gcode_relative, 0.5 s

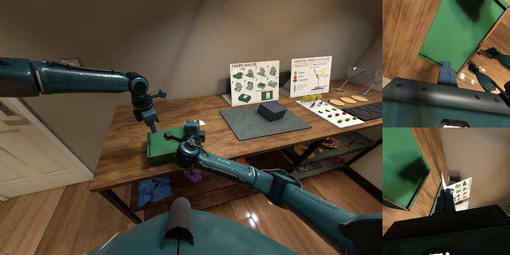R 532 -59 167, 93 -25 -28, 30 5 95, 0. L 528 128 160, 6 -7 -100, -88 -48 -2, 0. Base. Camera 113 -6 530, 75 -5 -66, -7 -100 0

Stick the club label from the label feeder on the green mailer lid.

T1 G91 G1 X-16.1 Y80.8 Z-34.6 A0.6 B-2.3 C-0.3 S0.0
T2 G91 G1 X47.5 Y-29.1 Z-22.6 A4.2 B2.2 C-15.5 S0.0
